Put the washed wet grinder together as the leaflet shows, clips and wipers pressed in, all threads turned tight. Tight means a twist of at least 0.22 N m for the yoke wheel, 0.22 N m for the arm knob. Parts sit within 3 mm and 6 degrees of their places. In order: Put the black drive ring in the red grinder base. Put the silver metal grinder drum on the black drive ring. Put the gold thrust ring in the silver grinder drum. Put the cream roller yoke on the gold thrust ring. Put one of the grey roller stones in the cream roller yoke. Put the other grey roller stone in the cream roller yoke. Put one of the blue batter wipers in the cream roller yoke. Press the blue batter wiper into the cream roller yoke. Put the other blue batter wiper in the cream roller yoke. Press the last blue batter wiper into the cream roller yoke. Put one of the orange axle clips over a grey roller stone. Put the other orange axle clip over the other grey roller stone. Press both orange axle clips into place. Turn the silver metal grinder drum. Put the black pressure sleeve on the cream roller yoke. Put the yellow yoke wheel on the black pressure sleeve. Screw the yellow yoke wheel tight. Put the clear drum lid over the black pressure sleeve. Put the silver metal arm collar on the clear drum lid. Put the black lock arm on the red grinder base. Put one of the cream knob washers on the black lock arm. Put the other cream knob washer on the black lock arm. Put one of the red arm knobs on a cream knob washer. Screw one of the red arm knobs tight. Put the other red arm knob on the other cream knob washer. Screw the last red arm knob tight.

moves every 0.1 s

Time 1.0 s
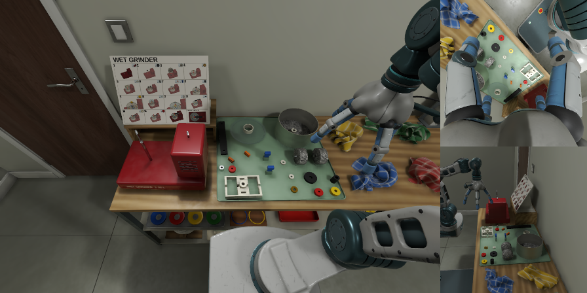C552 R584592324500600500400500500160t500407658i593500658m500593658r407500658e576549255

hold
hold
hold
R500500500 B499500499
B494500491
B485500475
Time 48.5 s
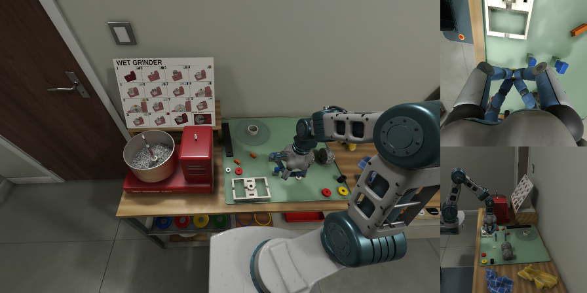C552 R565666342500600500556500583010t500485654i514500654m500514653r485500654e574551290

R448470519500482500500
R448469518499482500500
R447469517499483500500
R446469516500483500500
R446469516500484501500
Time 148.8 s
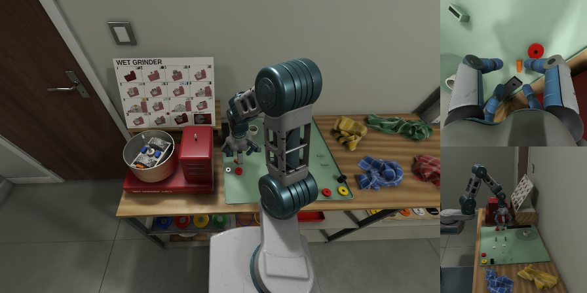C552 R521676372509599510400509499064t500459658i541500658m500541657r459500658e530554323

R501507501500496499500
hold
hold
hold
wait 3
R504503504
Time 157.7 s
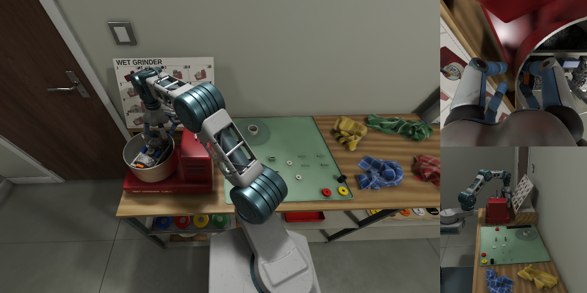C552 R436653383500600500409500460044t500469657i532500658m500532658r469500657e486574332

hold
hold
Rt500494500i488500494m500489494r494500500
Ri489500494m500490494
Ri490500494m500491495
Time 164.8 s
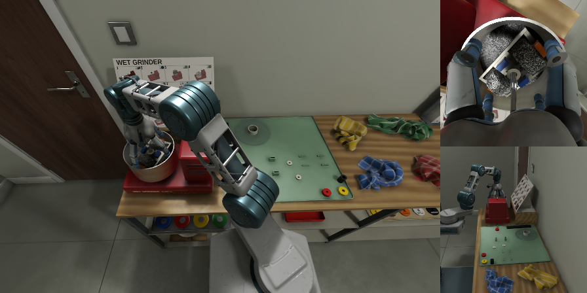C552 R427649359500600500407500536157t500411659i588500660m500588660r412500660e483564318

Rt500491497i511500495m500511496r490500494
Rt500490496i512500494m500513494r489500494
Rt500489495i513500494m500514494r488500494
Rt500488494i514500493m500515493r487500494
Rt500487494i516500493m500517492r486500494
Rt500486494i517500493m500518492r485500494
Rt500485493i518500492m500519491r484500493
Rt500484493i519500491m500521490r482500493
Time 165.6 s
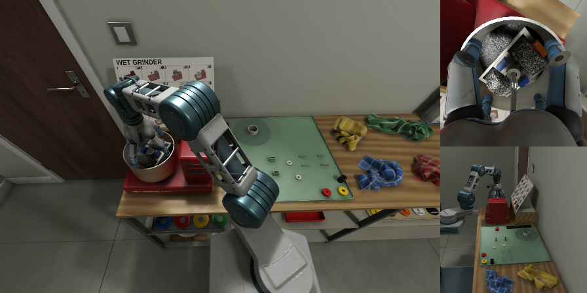C552 R427649359500600500407500536157t500411659i588500659m500587660r411500658e483564318

R501500500500503500500t500483492i520500490m500522489r481500492
R501500500500509500500t500482491i522500489m500523488r480500491
R500500500500518500500t500481491i523500489m500525488r479500490
R500500500500526500500t500480490i524500489m500526487r478500489
R500500500500532500500t500479490i525500488m500527486r477500489
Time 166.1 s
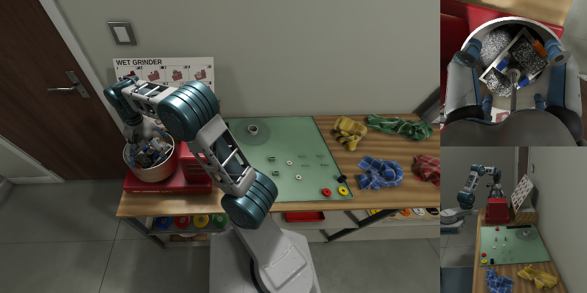C552 R427649358500600500421500561158t500411659i588500659m500587660r411500659e482563317

R501500500500535500500t500478489i526500487m500528485r476500488
R501500500500536500500t500477488i527500485m500530484r475500487
R500500500500536500500t500476488i529500485m500531483r474500486
R500500500500534500500t500475487i530500484m500532482r473500485
R500500500500532500500t500474486i531500483m500533481r472500484
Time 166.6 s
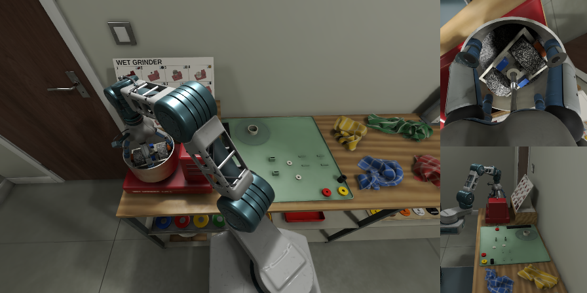C552 R427648359500600500475500597158t500411659i588500661m500587659r412500659e481563316

R500501500500527500500i532500481m500535480r471500484
R501501500500519500500t500473485i533500480r470500484
R501500500500510500500t500472484i534500479m500537479r469500483
R500500500500505500500t500471483i535500478m500538477r468500482
Rt500470483i536500478m500539476r467500481
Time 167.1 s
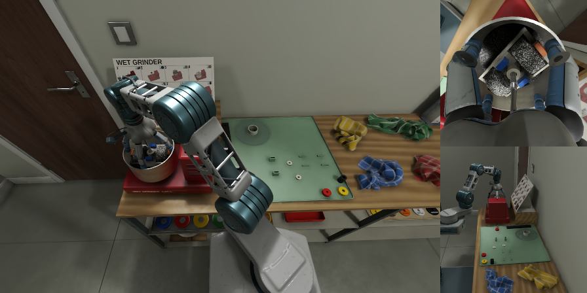C552 R427648359500600500500500600158t500411659i588500659m500587660r412500659e481562315

Rt500469482i537500477m500540474r466500480
Rt500468482i538500476m500541473r465500479
Rt500467481i539500475m500542472r464500478
Rt500467480i540500474m500543471r463500477
R501501500500501500500i541500473m500544470r462500476
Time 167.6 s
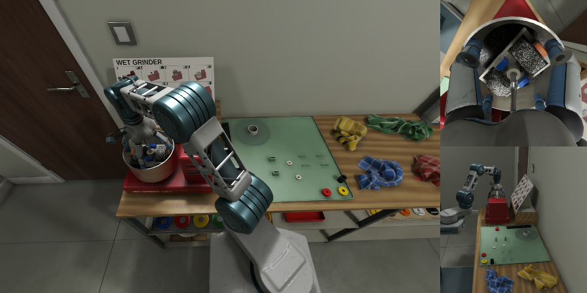C552 R427649359500600500500500600158t500411659i588500659m500587659r412500659e480562315

Ri542500472m500545469r461500475
Ri543500472m500546469r460500474
Ri544500471r459500473
Rt500486492i518500489m500523486r481500489
Rt500505498i497500497m500501495r502500497
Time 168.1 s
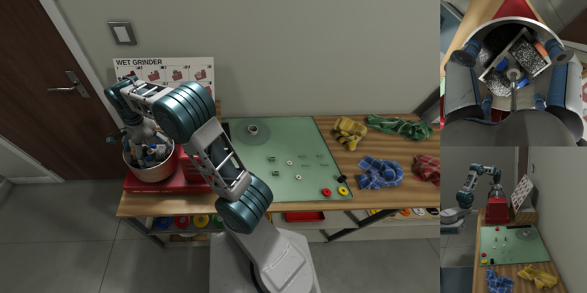C552 R427649359500600500501500600157t500411657i588500657m500587659r412500658e481562315

Rt500509499i492500499m500496497r507500498
R500499500t500512501i493500501m500490500r511500500
Rt500507501i491500501m500493501r507500501
Rt500504501m500493501r505500501
Rt500509501i485500502m500486502r515500502
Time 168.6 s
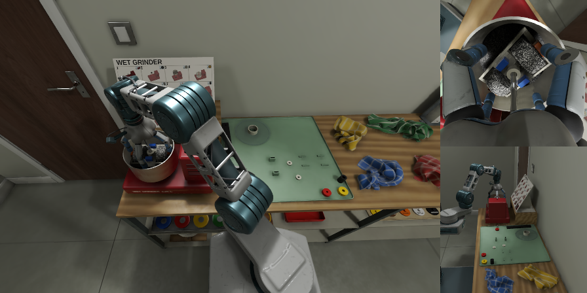C552 R427649359500600500501500600136t500423658i578500657m500578658r422500658e481562315

Rt500501500i498500500m500497500r502500500
Rt500505500i489500501m500491501r509500501
Rt500496499i503500499m500505499r496500499
R500499500i504500499
R501492500r495500499
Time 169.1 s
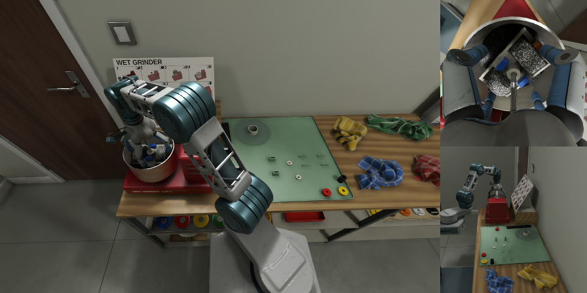C552 R427648359500600500501500600133t500424657i577500657m500576658r423500658e480562315

R501484500t500506500i500500501m500496499r504500499
R501475500t500512500i498500501m500489500r512500500
R501469500t500512500i499500500m500489500r513500500
R503463500t500512500m500488500r513500500
R505458500t500512500m500489500r512500500
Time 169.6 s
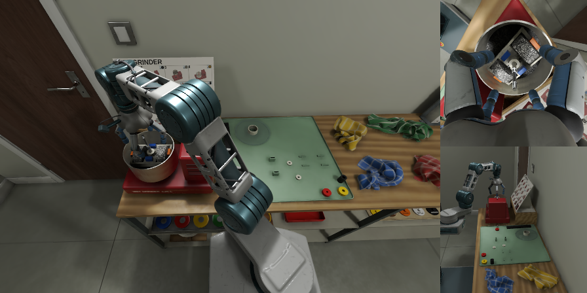C552 R428633359500600500501500600104t500439657i576500657m500563658r438500657e483560313

R508458499500501500500t500512500m500488500r512500500
R510462499t500512500m500488500r512500500
R515472499500502499500t500512500m500488500r512500500
R521482499499503499500t500512500m500488500r512500500
R531491498499504500500t500512500m500488500r512500500
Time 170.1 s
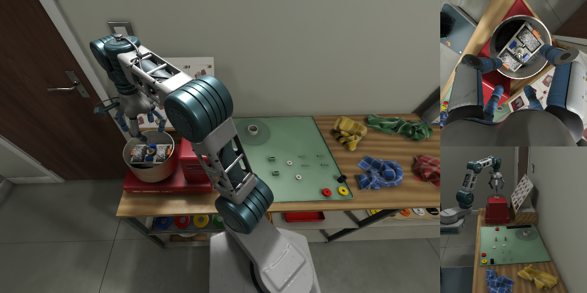C552 R436618358500600500504500600067t500459658i576500657m500545658r456500657e489556310

R542496498500506500500t500511500m500487500r512500500
R554499497500508500500t500505500m500488500r511500500
R561501496500509500500t500504500m500494500r505500500
R565502496499511499500t500501500i498500501r501500500e547489483
R565502496499512499500t500508498i487500502m500491497r509500497e544493482
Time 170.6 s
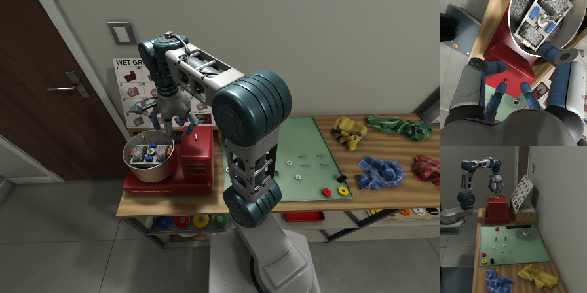C552 R465618356500600500520500598046t500468658i575500658m500533658r466500657e510549302

R565502496499512499500t500501500i495500500m500498500r502500500
R565502496499513499500i490500499
R565504496500514499500i491500499
R565508497500515500500i489500499
R563514496499515500500i488500500m500501500
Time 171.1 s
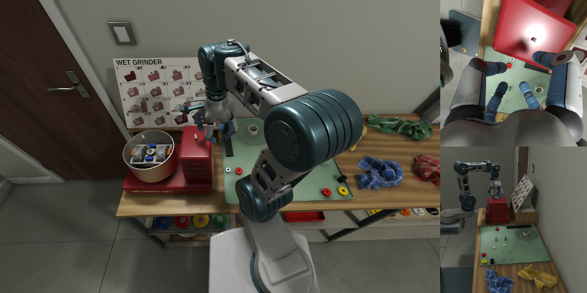C552 R499621354499600501544500590043t500469658i559500657m500531658r469500657e529548290

R562519496499515499500i488500500
R561523497500515499500i488500500
R561523497500515499500i488500500
R561523496500515499500i488500500
R561524496500514499500i488500500
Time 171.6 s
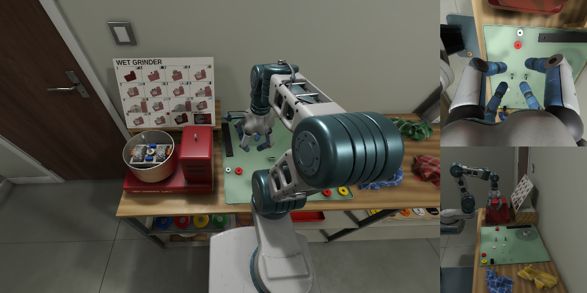C552 R531633351500600500566500575043t500469658i541500657m500531658r469500657e537550282

R560524496500513499500i488500500
R560523496500513499500t500507497i491500497m500488496r512500496
R560523497500513500500t500499500i496500500m500500499r500500501
R561524496500513500500t500498501m500502501r498500501
R561524496500513499500
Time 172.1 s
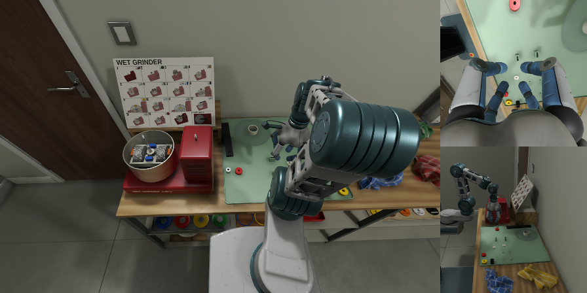C552 R562646349499600500582501557041t500469657i532500657m500530657r470500657e544549286

R560524496500512499500m500503501
R560523497500512499500
R561523497501511499500r499500500
R561524497501510499500
R561524497501510499500
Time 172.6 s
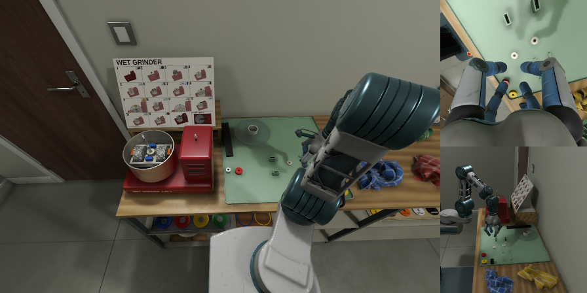C552 R594658347499600500592501540044t500469658i532500657m500532658r469500658e560548299

R561524497500509499500
R561523497500508499500
R560523497500507499500
R558522497501506499500
R551520498501505499500
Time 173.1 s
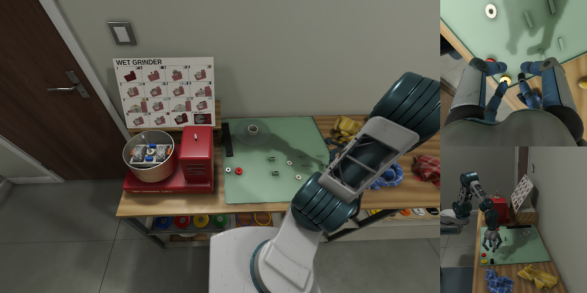C552 R625670344499600500596501527044t500469658i532500657m500532658r469500658e584555309

R542516499501504499500
R529511500500503499500
R519507500500502499500
R510503500
R504501500
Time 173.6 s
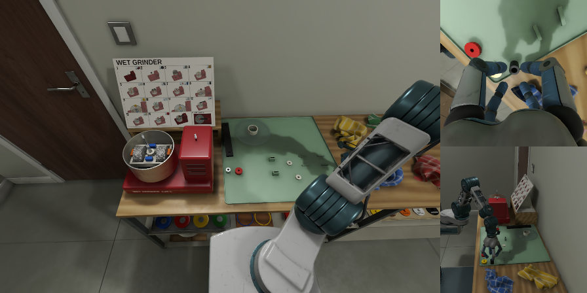C552 R637675344500600500597500523044t500469658i532500657m500532658r469500658e595560312

hold
hold
R500500501
hold
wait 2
R499507500
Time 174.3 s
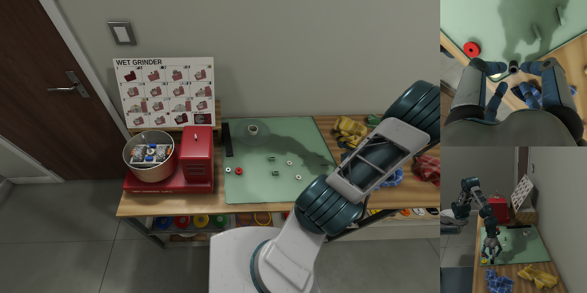C552 R637675344500600500597500523044t500469658i532500657m500532658r469500658e595560312

R499515501
R499519501
R500517500
R500514500
R500511500t500507500i494500500m500494500r506500500
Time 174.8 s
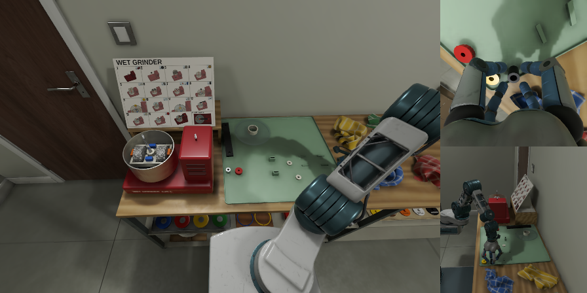C552 R636684344500600500597500523043t500469658i532500657m500531658r469500658e599564315

R500507500t500513500i488500500m500488500r512500500
Ri488500500m500488500r512500500
Ri495500500m500495500r506500500
R500500500t500502499r501500499
Rt500504498i496500498m500495497r505500497
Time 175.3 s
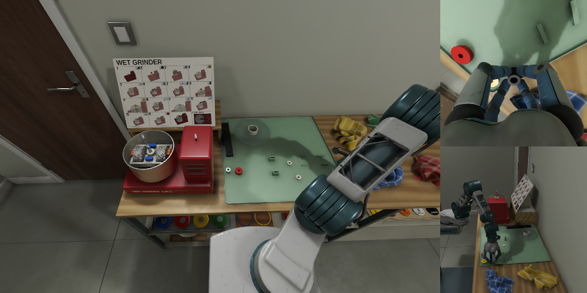C552 R636685344500600500597500523022t500481658i521500658m500522658r479500658e599565315

Rt500507497i491500496m500489495r510500495
Rt500507496i490500495m500488494r511500495
Rt500506497i492500496m500490495r509500496
Ri493500497
Rt500506497i492500496m500489495r510500495
Rt500507497i491500496m500488495r511500495
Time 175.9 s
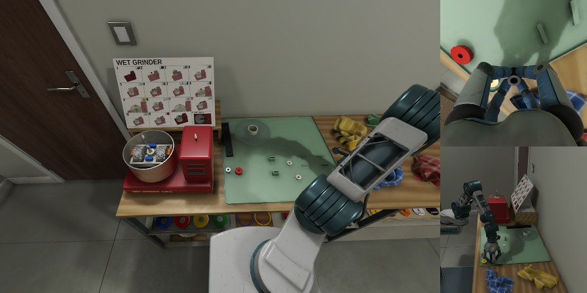C552 R636685344500600500597500523019t500482657i519500656m500520657r481500657e599565315

Ri490500495m500488494
Rm500487494
hold
hold
R498492500
R494484500
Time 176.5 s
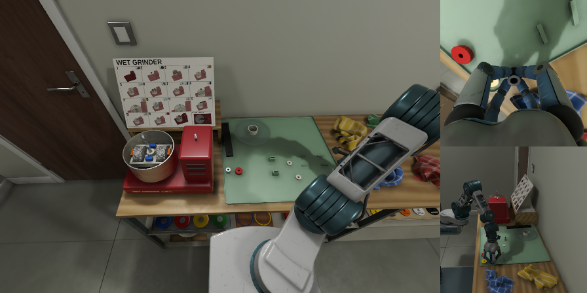C552 R636684344500600500597500523019t500482657i519500656m500520657r481500657e599564315

R488478501500498500500
R480476502500496500500
R468476503500494500500
R456477504500492500500t500509496i489500494m500486493r513500494
R447477505500490501500t500510495i487500493m500484492r515501493
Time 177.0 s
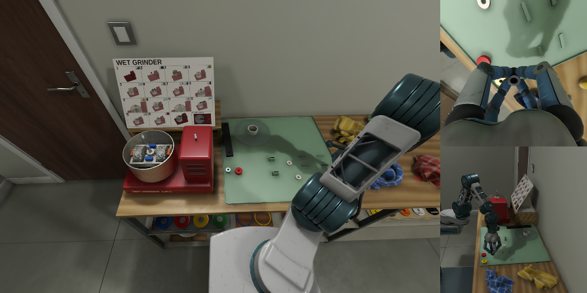C552 R623672346501600500595499531019t500482657i519500656m500520657r481500657e585556311

R442476505500488501500t500511495i485500493m500482491r517501492e458483484
R439476505499487501500e457485481
R439475505499486500500i485500492
R438475505499485500500r516501492
R438476505499484501500
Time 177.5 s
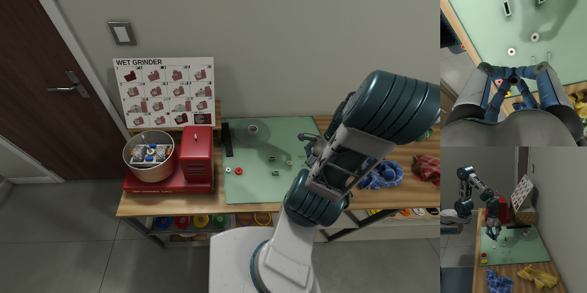C552 R592659348501600500585499553019t500482657i519500656m500520657r481500657e562548300

R439476505499484501500t500510495i486501493m499483491r515501492
R439476506500483501500
R439475506500483501500
R439475505499482501500
R439475506499481501500
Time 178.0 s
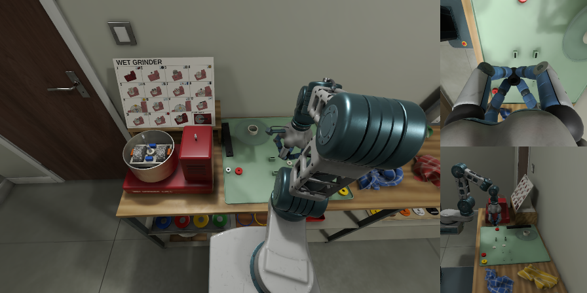C552 R560646351501600500565499576019t500482657i519500656m500520657r481500657e546548288

R438475506499481501500
R438475506499482501500
R439475506500482501500
R439475506500482500500
R439475506500482500500
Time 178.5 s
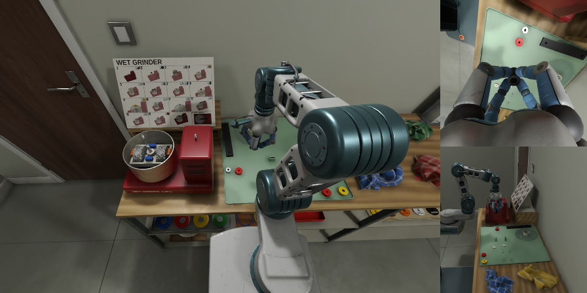C552 R529633354501600500537499593019t500482657i519500656m500520657r481500657e539549285

R439476506499482501500
R439476506500483501500
R439476505500484501500
R439476505500485500500
R440477505500486500500
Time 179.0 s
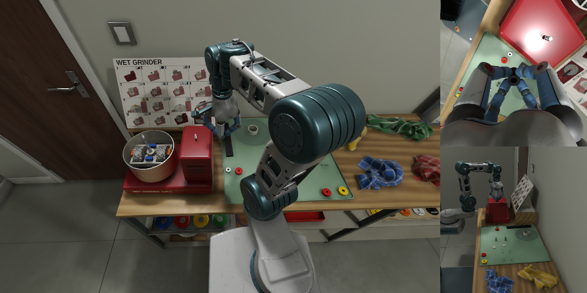C552 R497620357501600500508500600019t500482657i519500656m500520657r481500657e530548294

R440480506500487501500
R439487506500488501500t500509495i487501493m499483491r515501492
R439494506500488501500i487501493m499483491r515501492
R437500506500488500500
R436503506500489500500t500511495i484501492m499481490r517501491
